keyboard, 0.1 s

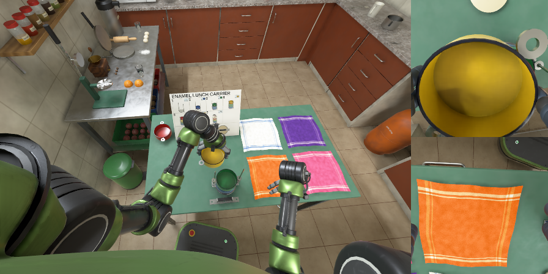R 369 790 227, 0 100 -1, -97 0 -23, 126, tips 0 -75 146, 12 74 147, -12 74 147. L 35 702 349, 0 100 1, 98 1 -22, 102, tips 0 59 146, 12 -60 147, -12 -61 147. Base. Camera 1792, 0 85 53, 100 0 0

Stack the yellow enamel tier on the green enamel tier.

L> d10 r2 s7 e3 x15
